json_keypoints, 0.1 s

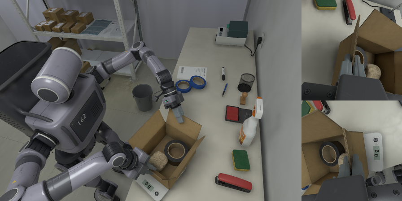R 526 -168 208, 40 25 -88, -34 -85 -40, 7. L 592 86 219, 50 -51 -70, -33 -86 39, 7. Camera 691 -423 915, -29 62 -73, 94 31 -11
{"right": {"points": [478.3, -198.4, 314.1, 530.7, -156.6, 213.6, 521.6, -179.7, 202.9]}, "left": {"points": [532.3, 146.5, 303.7, 587.3, 73.9, 224.3, 596.3, 97.2, 213.8]}}

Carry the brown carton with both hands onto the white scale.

{"right": {"points": [475.1, -217.9, 305.0, 527.6, -176.1, 204.6, 518.6, -199.3, 193.9]}, "left": {"points": [527.9, 127.2, 295.7, 582.9, 54.6, 216.4, 591.9, 78.0, 205.8]}}
